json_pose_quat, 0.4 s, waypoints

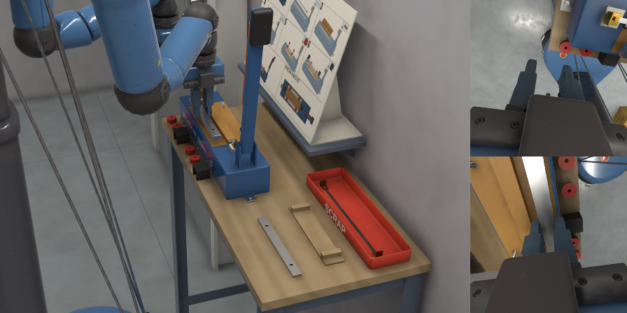R 380 70 101, 0 0 -100, -99 17 0, 17. L 373 246 127, 0 0 -100, -17 -98 0, 32. Base. Camera -326 -1362 974, 41 74 -53, 88 -48 0
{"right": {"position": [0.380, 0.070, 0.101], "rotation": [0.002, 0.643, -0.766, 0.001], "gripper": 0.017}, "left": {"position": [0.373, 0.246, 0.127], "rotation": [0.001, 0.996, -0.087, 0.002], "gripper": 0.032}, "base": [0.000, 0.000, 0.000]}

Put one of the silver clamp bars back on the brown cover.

{"right": {"position": [0.380, 0.070, 0.086], "rotation": [0.001, 0.643, -0.765, 0.001], "gripper": 0.008}}
